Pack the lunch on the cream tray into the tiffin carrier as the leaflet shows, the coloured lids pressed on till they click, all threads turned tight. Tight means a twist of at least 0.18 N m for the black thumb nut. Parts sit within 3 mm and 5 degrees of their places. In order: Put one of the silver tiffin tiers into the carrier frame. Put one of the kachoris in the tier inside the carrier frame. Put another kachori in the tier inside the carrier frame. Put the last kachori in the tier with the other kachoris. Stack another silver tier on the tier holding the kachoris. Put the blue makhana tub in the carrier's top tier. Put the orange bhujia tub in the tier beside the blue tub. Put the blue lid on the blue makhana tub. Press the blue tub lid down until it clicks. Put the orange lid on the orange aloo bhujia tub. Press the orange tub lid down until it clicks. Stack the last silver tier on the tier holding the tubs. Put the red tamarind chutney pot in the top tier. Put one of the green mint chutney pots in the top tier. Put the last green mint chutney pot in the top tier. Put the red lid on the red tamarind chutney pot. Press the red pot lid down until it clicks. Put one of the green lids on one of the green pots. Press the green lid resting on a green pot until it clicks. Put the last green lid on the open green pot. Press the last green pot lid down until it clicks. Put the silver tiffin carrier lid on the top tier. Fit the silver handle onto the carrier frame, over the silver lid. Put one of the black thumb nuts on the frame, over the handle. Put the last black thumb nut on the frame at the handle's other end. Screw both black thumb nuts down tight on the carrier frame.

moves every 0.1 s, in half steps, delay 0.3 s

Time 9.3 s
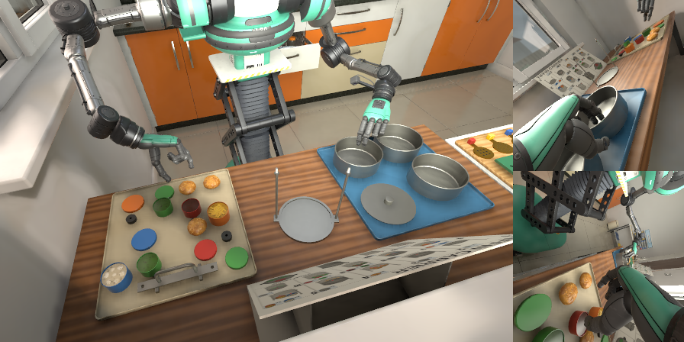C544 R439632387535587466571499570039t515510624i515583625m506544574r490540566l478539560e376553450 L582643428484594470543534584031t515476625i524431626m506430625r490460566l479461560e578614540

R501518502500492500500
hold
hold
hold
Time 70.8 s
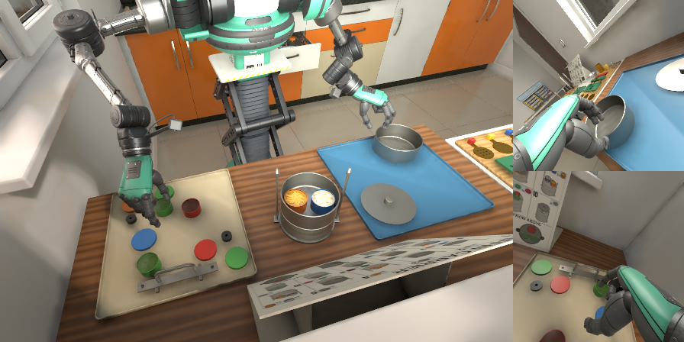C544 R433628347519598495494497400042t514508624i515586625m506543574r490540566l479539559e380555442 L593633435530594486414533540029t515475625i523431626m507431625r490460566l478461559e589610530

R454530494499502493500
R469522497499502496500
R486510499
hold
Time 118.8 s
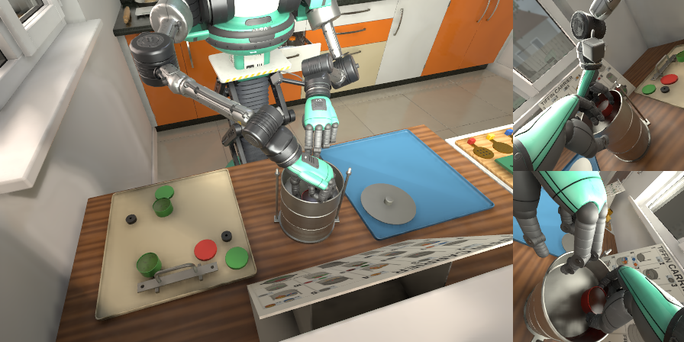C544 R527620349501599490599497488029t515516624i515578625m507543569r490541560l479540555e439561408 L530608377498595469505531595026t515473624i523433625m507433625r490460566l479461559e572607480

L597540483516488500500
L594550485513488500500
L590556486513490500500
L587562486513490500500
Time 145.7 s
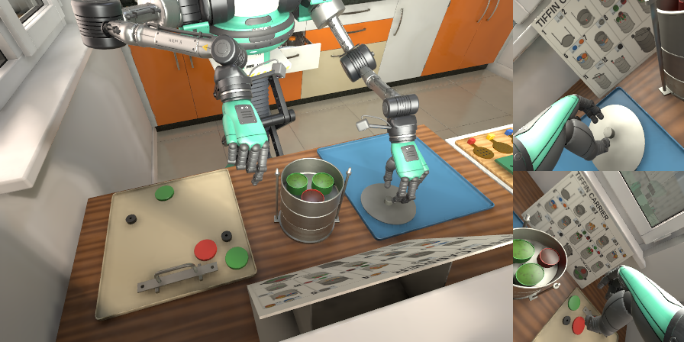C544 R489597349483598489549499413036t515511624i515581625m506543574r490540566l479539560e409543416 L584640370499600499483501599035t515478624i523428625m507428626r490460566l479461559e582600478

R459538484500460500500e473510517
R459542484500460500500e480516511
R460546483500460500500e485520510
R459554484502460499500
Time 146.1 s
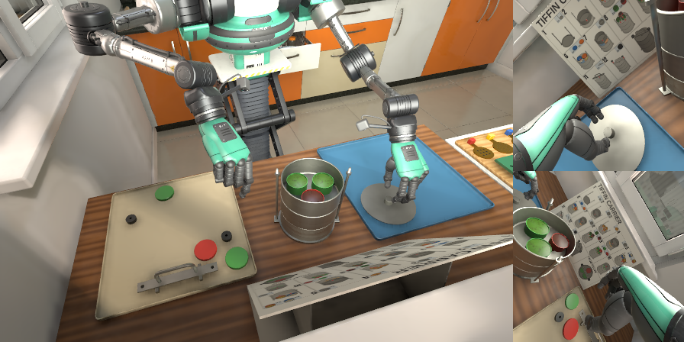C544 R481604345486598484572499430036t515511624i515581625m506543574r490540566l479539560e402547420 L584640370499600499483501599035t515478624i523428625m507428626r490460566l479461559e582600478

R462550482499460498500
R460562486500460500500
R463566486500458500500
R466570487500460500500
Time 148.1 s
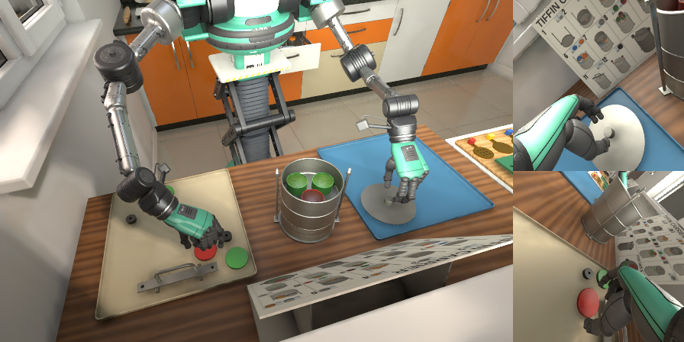C544 R461648336501598479600498497044t515506624i515587625m506543574r490540566l479539560e412571417 L584640370499600499483501599035t515478624i523428625m507428626r490460566l479461559e582600478

hold
hold
R500502500t501507500i500495500
R500498500
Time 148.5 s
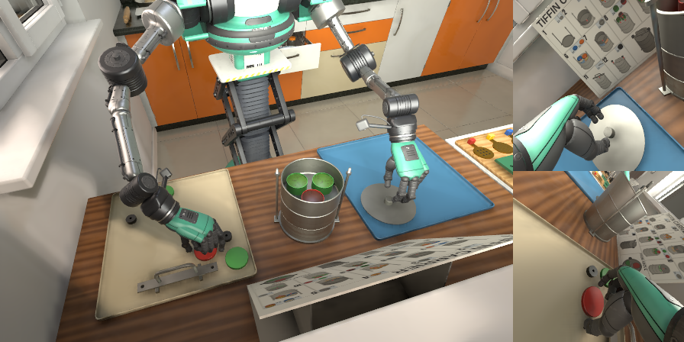C544 R461650336501598479600498497045t514506624i515587625m506543574r490540566l479539560e413572417 L584640370499600499483501599035t515478624i523428625m507428626r490460566l479461559e582600478

Ri500495500
Rt500505500i500495500
Rt500504500i500495500
Ri500495500
Rt500501500i500498500m500500499
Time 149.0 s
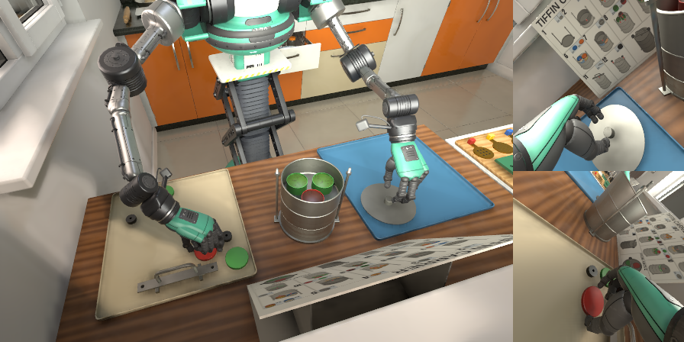C544 R461650336501598479600498497036t515512624i515582625m506543574r490540566l479539560e413571417 L584640370499600499483501599035t515478624i523428625m507428626r490460566l479461559e582600478

Rr500500499l500500499
Rm500500498r500500498l500500498
Rt501502500
hold
hold
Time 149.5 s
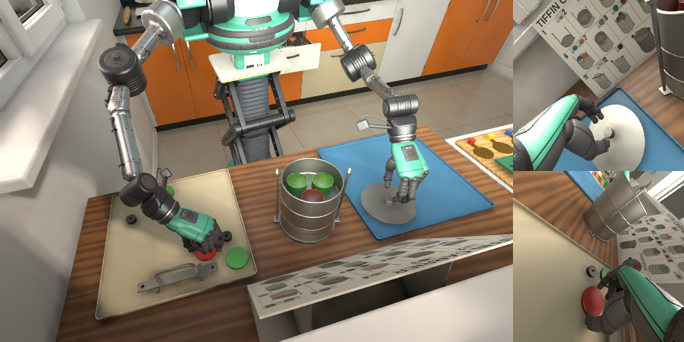C544 R461650336501598479600498497035t514512624i515580625m506543573r490540565l479540559e413572417 L584640370499600499483501599035t515478624i523428625m507428626r490460566l479461559e582600478

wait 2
R500498500
R500494500
R500480500t500503500i500498500m500500499
R502460499
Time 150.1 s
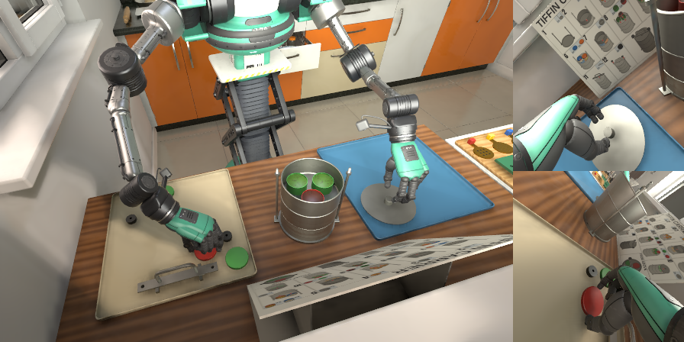C544 R461650336501598479600498497035t515512624i515580625m506543572r490540564l479540558e413571417 L584640370499600499483501599035t515478624i523428625m507428626r490460566l479461559e582600478

R507434499
R518414503502502499500
R532404507e478452502
R546402509500502500500
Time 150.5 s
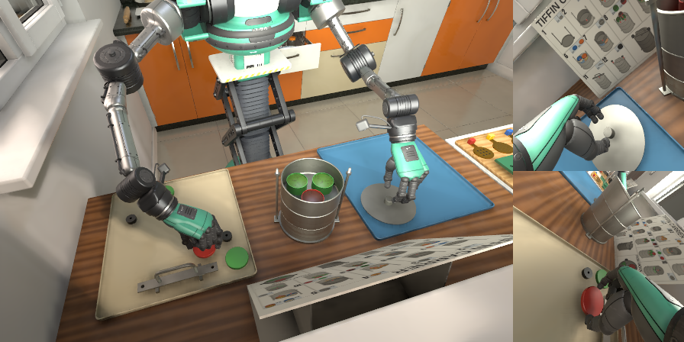C544 R461642336501598479600498498035t515512624i515580625m506543571r490540564l479540558e410568417 L584640370499600499483501599035t515478624i523428625m507428626r490460566l479461559e582600478

R560408510500502500500
R570414513
R579422515500502500500
R586430517500504500500e524466485
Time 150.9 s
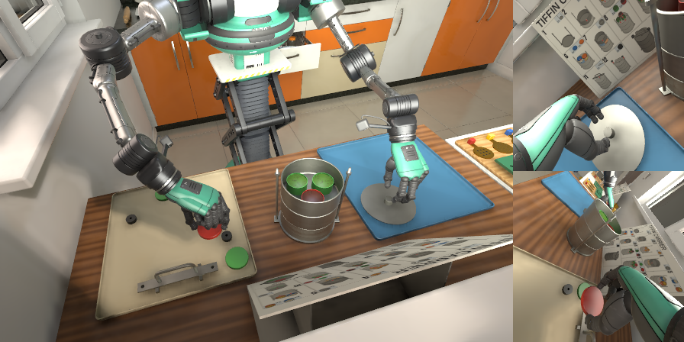C544 R470622338502598479600497496035t515512624i515580625m506543571r490540564l479540558e407559417 L584640370499600499483501599035t515478624i523428625m507428626r490460566l479461559e582600478

R593440519e535466479
R598448518500502500500
R602460520500504500500
R605468521
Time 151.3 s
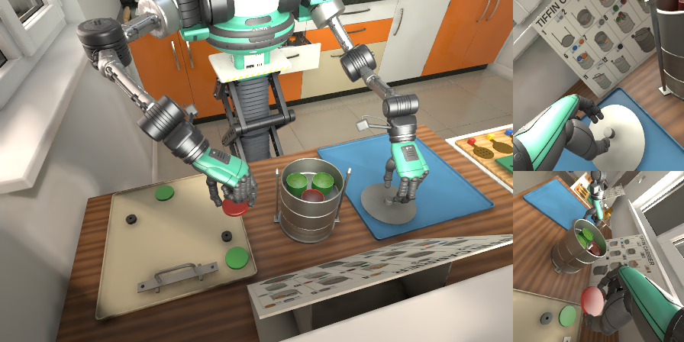C544 R488607341501598479600497494035t515512624i515580625m506543571r490540564l479540558e412552414 L584640370499600499483501599035t515478624i523428625m507428626r490460566l479461559e582600478

R605486521502502499500e564484481
R600500519502504499500
R586516517
R567526515
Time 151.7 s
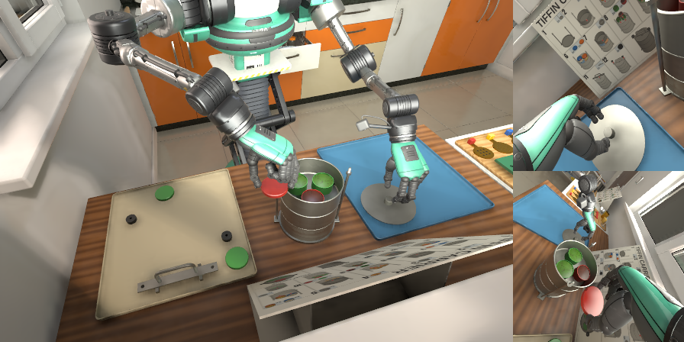C544 R510601346501598480600497492035t515512624i515580625m506543571r490540564l479540558e424548410 L584640370499600499483501599035t515478624i523428625m507428626r490460566l479461559e582600478

R543526509499502498500
R525520505
R513512503
R504504502
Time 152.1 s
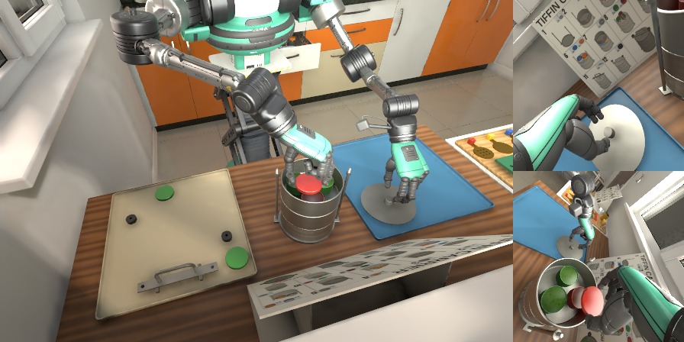C544 R525605349501598481599497490034t515512624i515580625m506543571r490540564l479540558e434549408 L584641370499600499483501599035t515478624i523428625m507428626r490460566l479461559e582600478

hold
hold
R498512501
R499528498500500503500
R499536498
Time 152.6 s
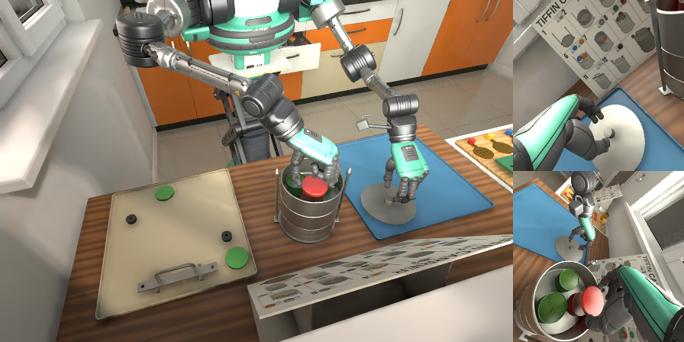C544 R527607349501598480599497489034t515512624i515580625m506543571r490540564l479540558e435550408 L584640370499600499483501599035t515478624i523428625m507428626r490460566l479461559e582600478

R500532500
R501528502e503506500
R500520500
R500508500
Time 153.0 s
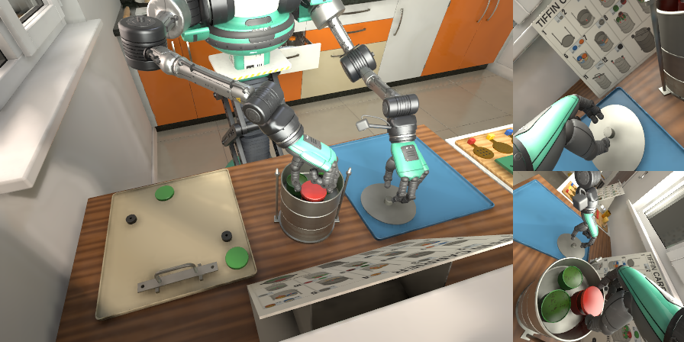C544 R526612349500598480599498489034t515512624i515580625m506543571r490540564l479540558e436553408 L584640370499600499483501599035t515478624i523428625m507428626r490460566l479461559e582600478

hold
hold
hold
Rt499501500i500499500
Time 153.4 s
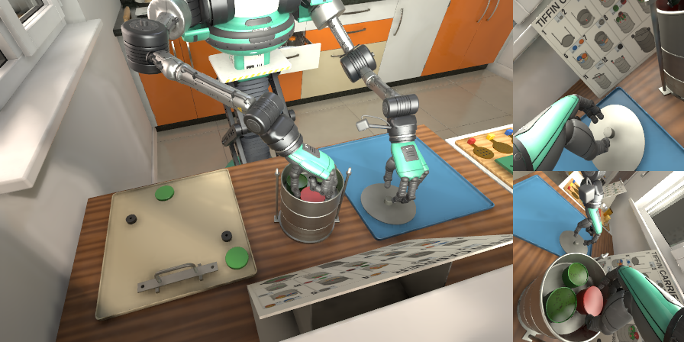C544 R527616349500598480599498489034t515512624i515580625m506543571r490540564l479540558e437553408 L584640370499600499483501599035t515478624i523428625m507428626r490460566l479461559e582600478

Rt500499500i500499500
Ri500501500
Rt500498500i500502500
Rt500498500i500503500
hold
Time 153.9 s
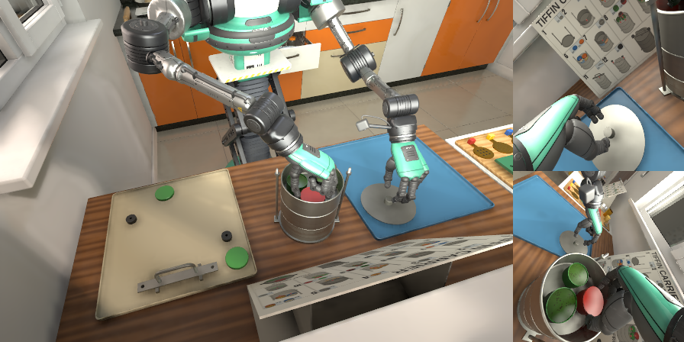C544 R527616349500598480599498489035t515512624i515581626m506543571r490540564l479540558e437553408 L584640370499600499483501599035t515478624i523428625m507428626r490460566l479461559e582600478

Rm500500501r500500501l500500501
Rm500500502r500500502
R500496500
R500490500m500500502l500500501
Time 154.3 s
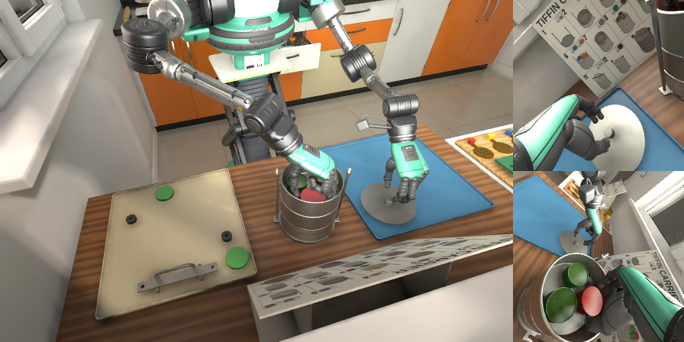C544 R527616349500598480599498489039t515510624i515583626m506543572r490540565l479540558e437553408 L584640370499600499483501599035t515478624i523428625m507428626r490460566l479461559e582600478

R500488500
hold
hold
hold
Rt500506500i500495500
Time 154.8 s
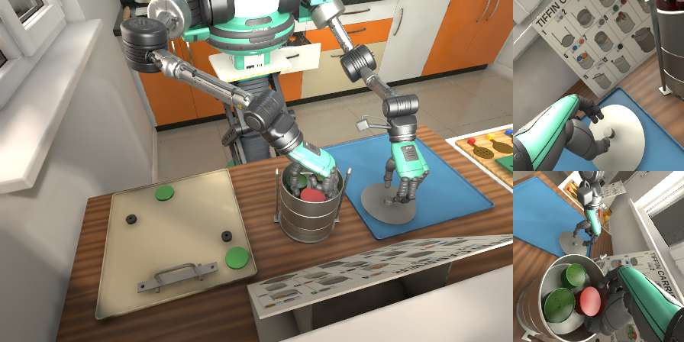C544 R527614349500598480599498489039t515509624i515583626m506543574r490540566l478539559e437553408 L584640370499600499483501599035t515478624i523428625m507428626r490460566l479461559e582600478

Rt500511500i500489500
Rt500512500i500488500
Rt500501500i500498500
Rt500501500i501498500m500500499r500500499l501500499
Rt500501500i500497500m500501500r499500500l500499500
hold
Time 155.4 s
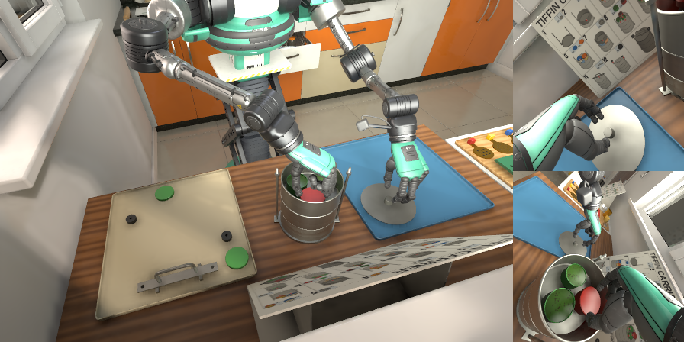C544 R527614349500598480599498489024t515519624i515573626m506543574r490540566l478539559e437553408 L584640370499600499483501599035t515478624i523428625m507428626r490460566l479461559e582600478

Rt500504500m500500501r500500501l500500501
Rt500502500i500497499m499500500r500501500
Rt500502500m500500499r500501499l501500499
R498502501t500501500i500499500m499500500r500501500l501500500
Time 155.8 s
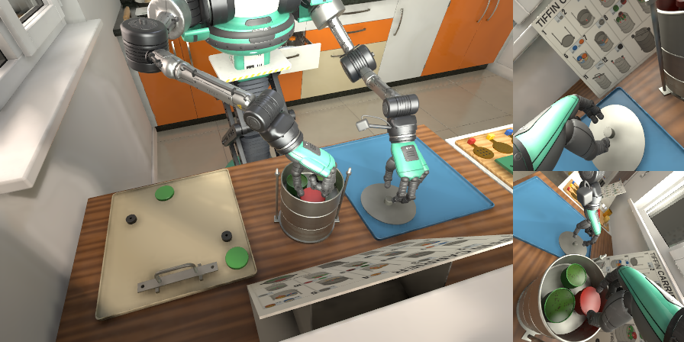C544 R527614349500598480599498489021t515521624i515570625m506543574r490540566l479539560e437553408 L584640370499600499483501599035t515478624i523428625m507428626r490460566l479461559e582600478

R498510501t500501500i500499500m500500499r500500499l500500499
R501516502m500500499r500500499l500500499
R501520502t500501500i500501500m500500501r500500501l500500501
R498526501t500502500i500502501r500500501l500500501
R498532501503500500500t501503500i500503501
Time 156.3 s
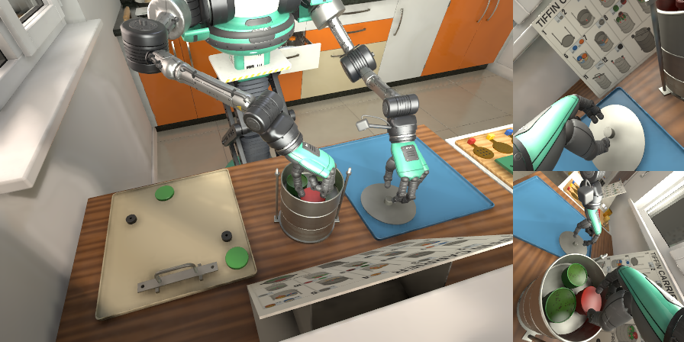C544 R527615349500598480599497489020t515521624i515568625m506544573r490540565l479539559e437553408 L584640370499600499483501599035t515478624i523428625m507428626r490460566l479461559e582600478

R498534501
Rt501504500i500504501
Rt502504500i500504501
Rt502505500i500505501
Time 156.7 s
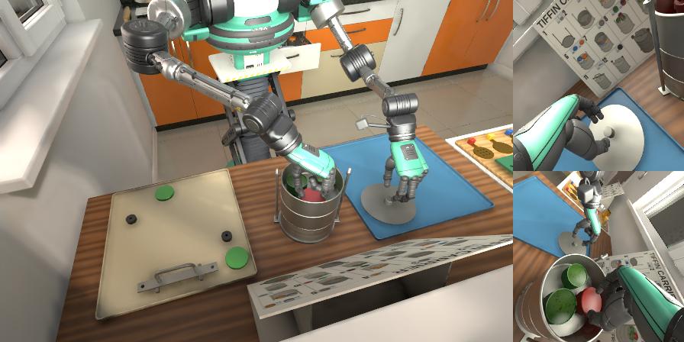C544 R527616349502598479599496489020t514521624i515568625m506543574r490540566l479539560e436554408 L584640370499600499483501599035t515478624i523428625m507428626r490460566l479461559e582600478

Rt503505500
R498522501
R500504500t504505500i501505502
R494474499
R483438495506500501500i501504501e486470501
R456428490509502498500t500499500i499500500e468470505
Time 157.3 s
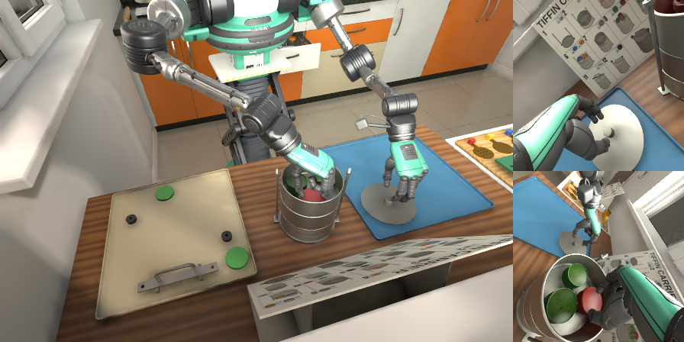C544 R526615349501598480599497489018t514524625i515571625m506543574r490540566l479539560e436554408 L584640370499600499483501599035t515478624i523428625m507428626r490460566l479461559e582600478

R420456490513504500500t498497500i499498500e451486509
R394492491514504499500i499497499e433504513
R387512494514504499500i500498499e429512517
R389526503514502499500e428516523
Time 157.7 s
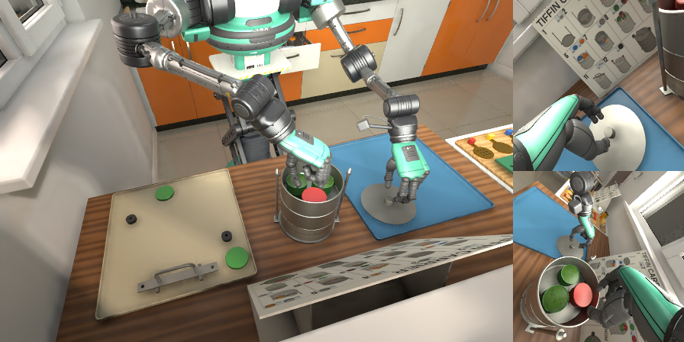C544 R518605348501599486599497487018t517525625i515574627m506543574r490540566l479539560e430549408 L584640370499600499483501598035t515478624i523428625m507428626r490460566l479461559e582600478

R394526512512502498500i500499500e431514526
R396530521512502498500i500499500e432514530
R397534525512502498500e432514537
R398536529512502498500e435512540
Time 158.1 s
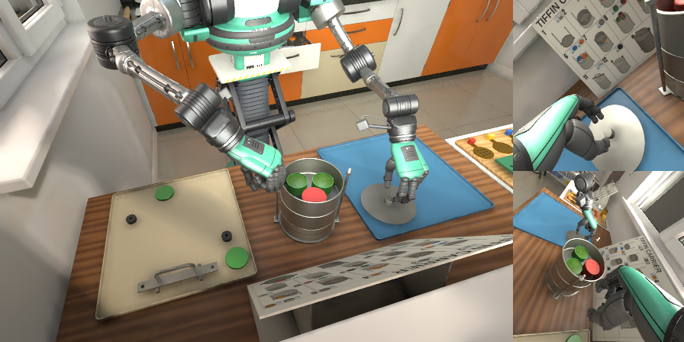C544 R494609348502600495599497485019t515523625i515571626m506543574r490540566l479539560e414552413 L584640369499600499483501599035t515478624i523428625m507428626r490460566l479461559e582600478

R400536533510502500500
R402540538510502500500
R403538543510502500500
R406538546510502500500
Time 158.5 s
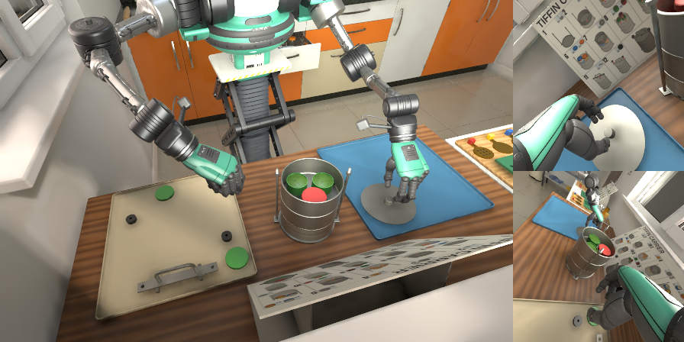C544 R472616354503600502599497483019t515523625i515571626m506543574r490540566l479539560e400555421 L584640370499600499483501599035t515478624i523428625m507428626r490460566l479461559e582600478

R408538549510502500500
R411538552509502498500
R411540555509502498500
R413540555509502498500
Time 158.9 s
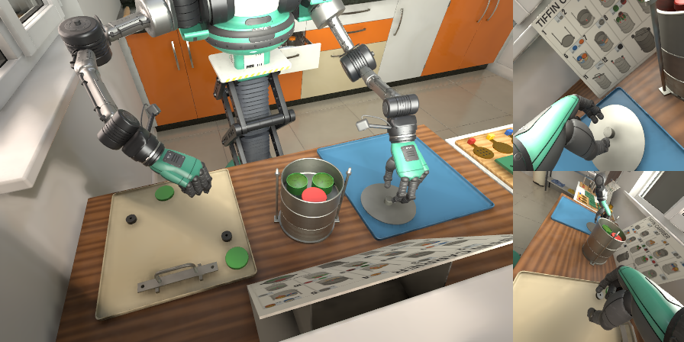C544 R452624364504600509598498481019t515523625i515571626m506543574r490540566l479539560e388557432 L584640370499600499483501599035t515478624i523428625m507428626r490460566l479461559e582600478

R416540555510502500500
R425538551507500499500
R437534543507500499500
R453526534
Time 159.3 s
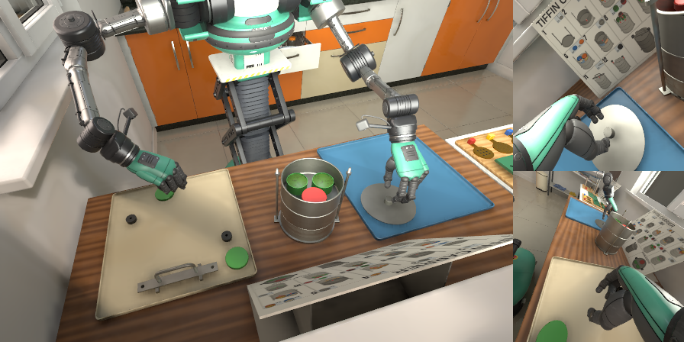C544 R434633376505599514598498480019t515523625i515571626m506543574r490540566l479539560e380556443 L584640370499600499483501599035t515478624i523428625m507428626r490460566l479461559e582600478

R469518525504500499500
R481510515
hold
hold
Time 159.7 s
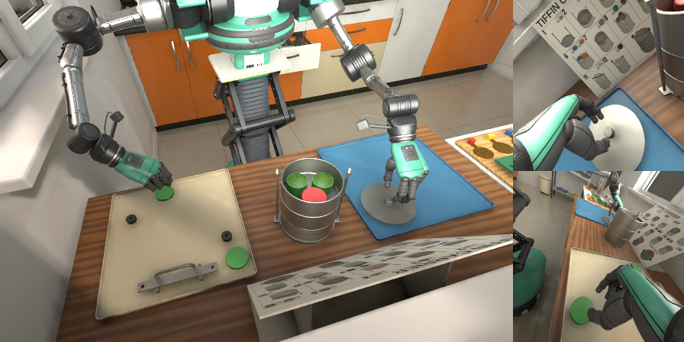C544 R423638383506598518598497479019t515523625i515571626m506543574r490540566l479539560e377555448 L584640370499600499483501599035t515478624i523428625m507428626r490460566l479461559e582600478

hold
hold
hold
R502500499
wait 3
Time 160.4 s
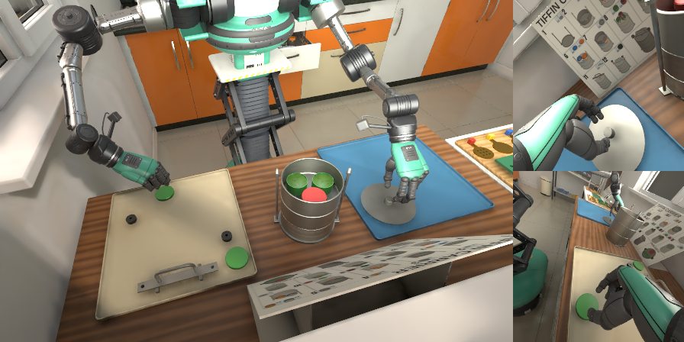C544 R422639384506598518598497480019t515523625i515571626m506543574r490540566l479539560e377555448 L584640370499600499483501599035t515478624i523428625m507428626r490460566l479461559e582600478

R501504502t500495500i500505500
R501510502t500489500i500510500
R501514502501502502500t500484500i500515500
R501514502t500486500i500513500
R501512502
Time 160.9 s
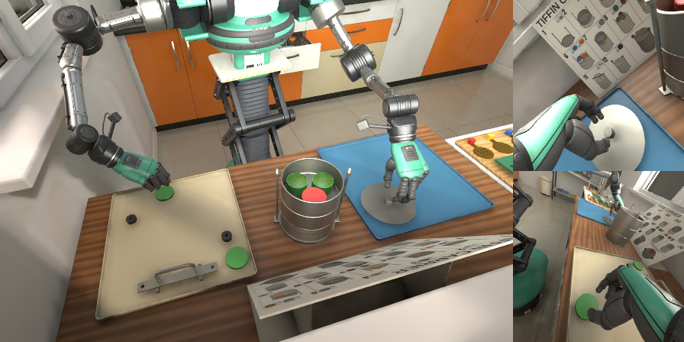C544 R422640384506598518598497480022t515521625i515573626m506543574r490540566l479539560e377555448 L584640370499600499483501599035t515478624i523428625m507428626r490460566l479461559e582600478

R501512502
R501512502
R498512501
R498512501
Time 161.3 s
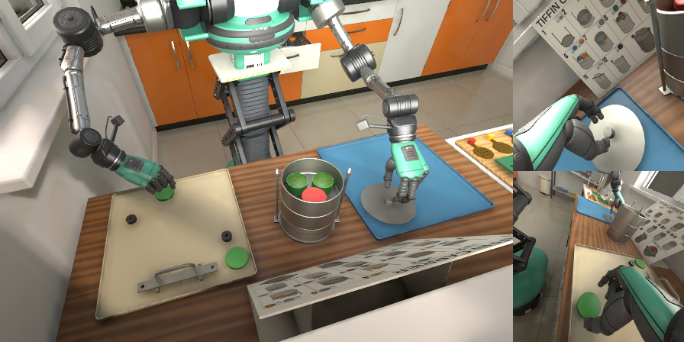C544 R422643384506598519598498479044t515506625i515587626m506543574r490540566l479539560e378556447 L584640370499600499483501599035t515478624i523428625m507428626r490460566l479461559e582600478

R500514500
R501516502
R501516502
R501518502
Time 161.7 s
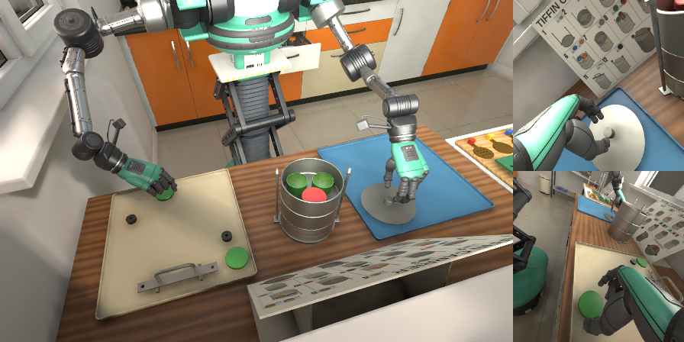C544 R422645384506598519598498479045t515505625i515588626m506543574r490540566l479539560e378557446 L584640370499600499483501599035t515478624i523428625m507428626r490460566l479461559e582600478

R500520500
R500514500
hold
R500504503t499501500
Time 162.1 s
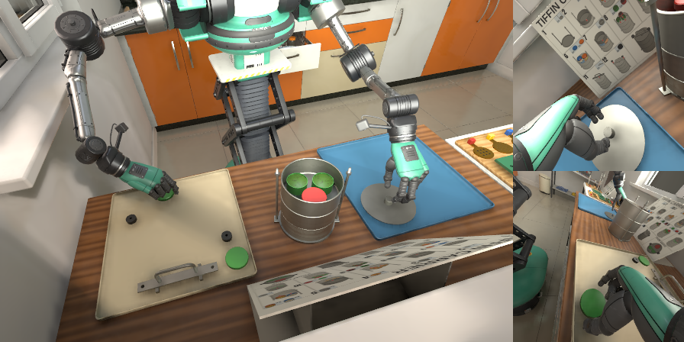C544 R423649384506598519598498479045t515505625i515588626m506543574r490540566l479539560e379558444 L584640370499600499483501599035t515478624i523428625m507428626r490460566l479461559e582600478

hold
Rt500503500i500499500
R500500500t500505500i500497500
R500498500
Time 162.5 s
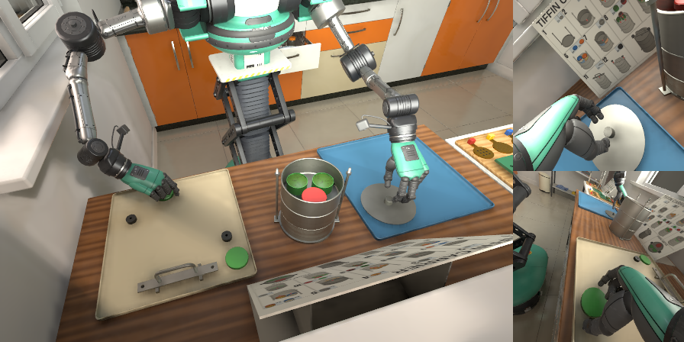C544 R422650384505598519598499479045t515505624i515588626m506543574r490540566l479539560e379558444 L584640370499600499483501599035t515478624i523428625m507428626r490460566l479461559e582600478

Ri500497500
Rt500504500i500497500
Rt500504500i500497500
R500498500i500496500
Rt500503500i500496500
Rt500503500i500496500
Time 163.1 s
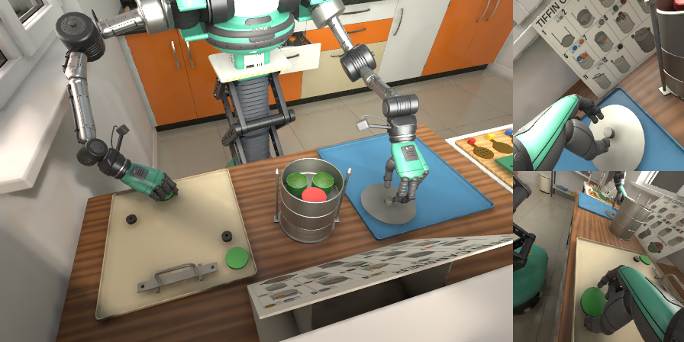C544 R423650384506598519598498479037t516512624i515583626m506543574r490540566l479539560e379558444 L584640370499600499483501599035t515478624i523428625m507428626r490460566l479461559e582600478

Rt500501500i500499500
Rm500500498r500500499l500500499
Rt500502500i500498500r500500498l500500498
Rm500500498
hold
Rm500500499r500500499
hold
R501494502
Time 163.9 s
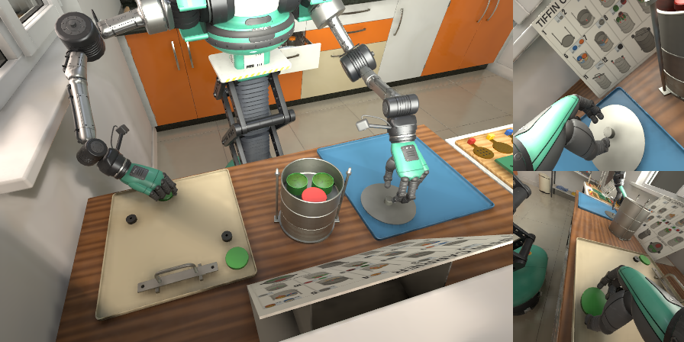C544 R423650384506598519598498479035t515512625i515581626m506544572r490540564l478539558e379558444 L584640370499600499483501599035t515478624i523428625m507428626r490460566l479461559e582600478

R501480502500502500500
R504464499500504500500
R516444495500510500500
R535428492500514500500
R554422490500518500500
R568422486500518500500
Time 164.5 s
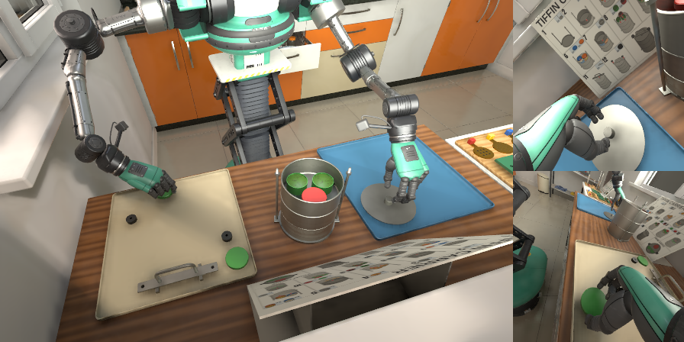C544 R423645384506598519597498477035t515512625i515581626m506544572r490540564l478539558e377556447 L584640370499600499483501599035t515478624i523428625m507428626r490460566l479461559e582600478

R577426484500518500500
R581430483500518500500
R586436482500518500500
R589440482500518500500
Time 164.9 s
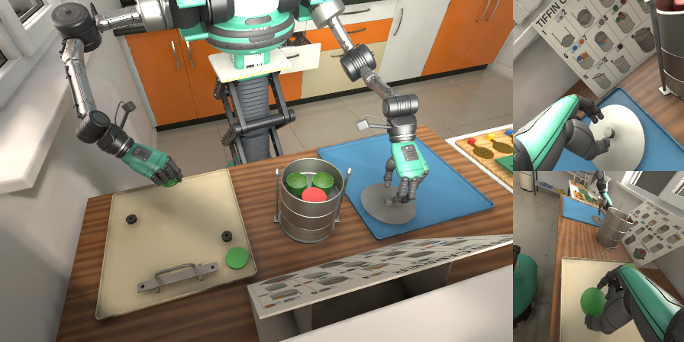C544 R436628381508598518593498465035t515512625i515581626m506544572r490540564l478539558e376553450 L584640370499600499483501599035t515478624i523428625m507428626r490460566l479461559e582600478

R590442484500518500500
R591446482499518498500e523500458
R593450481499518498500e527496454
R594452480500518500500e534496449
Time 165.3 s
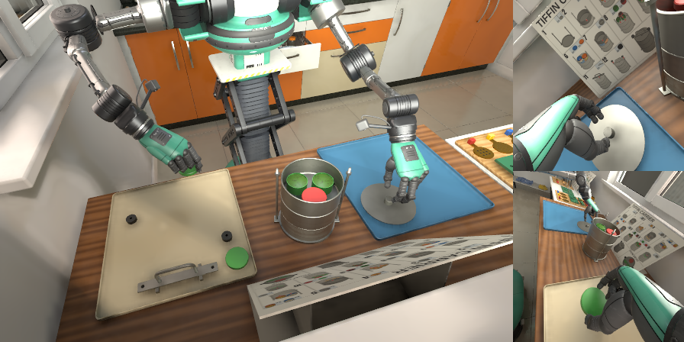C544 R454615378510598516588499453035t515512625i515581626m506544572r490540564l478539558e379554444 L584640370499600499483501599035t515478624i523428625m507428626r490460566l479461559e582600478

R596458481502518499500e541494446
R599460482500518500500e548490442
R600466480500520500500
R600472480500520500500
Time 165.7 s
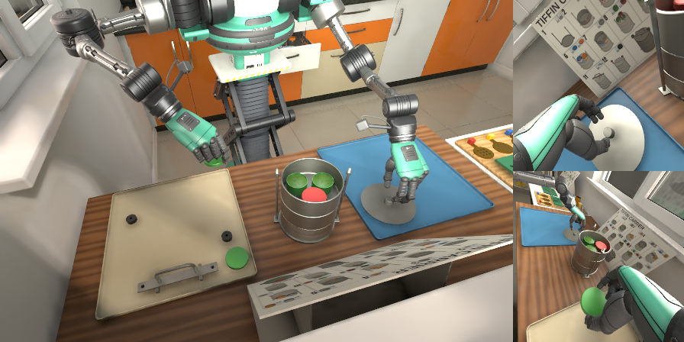C544 R474605374512598515581499442035t515512625i515581626m506544572r490540564l478539558e386553434 L584640370499600499483501599035t515478624i523428625m507428626r490460566l479461559e582600478

R603476478499520498500
R604484479499520498500
R604494479499520498500e585488449
R603502481499520498500e587488455
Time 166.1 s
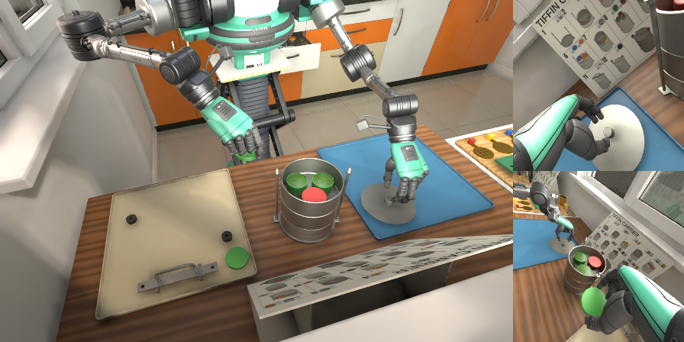C544 R495598369514598514573499431035t515512625i515581626m506544572r490540564l478539558e400551421 L584640370499600499483501599035t515478624i523428625m507428626r490460566l479461559e582600478

R599516482499520498500
R591528482500520500500
R575534485500516500500
R558536489498514501500
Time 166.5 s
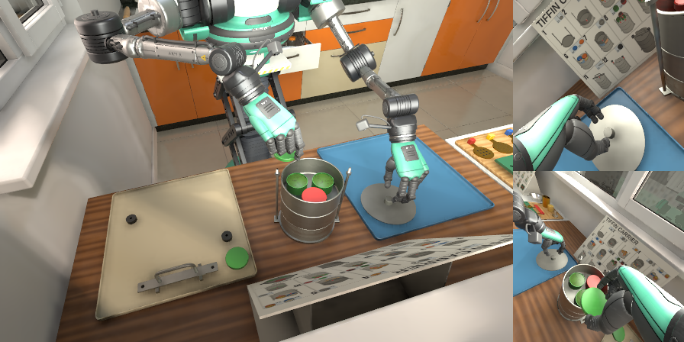C544 R517597365517598511562498422035t515512625i515581626m506544572r490540564l478539558e418550412 L584641370499600499483501599035t515478624i523428625m507428626r490460566l479461559e582600478

R536532494497510500500
R522524495499506498500
R509512498
R503504500
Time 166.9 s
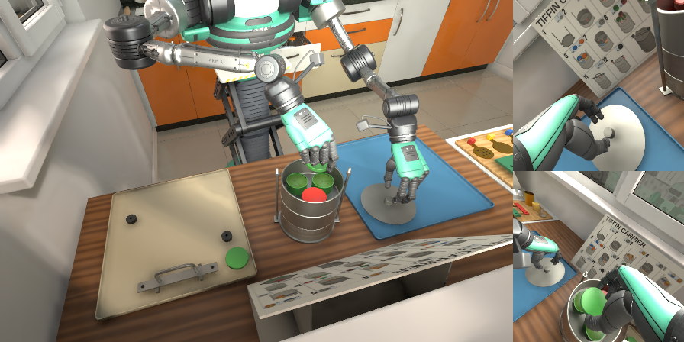C544 R533604362517598509553499415035t515512625i515581626m506544572r490540564l478539558e432552408 L584640370499600499483501599035t515478624i523428625m507428626r490460566l479461559e582600478

hold
hold
hold
hold
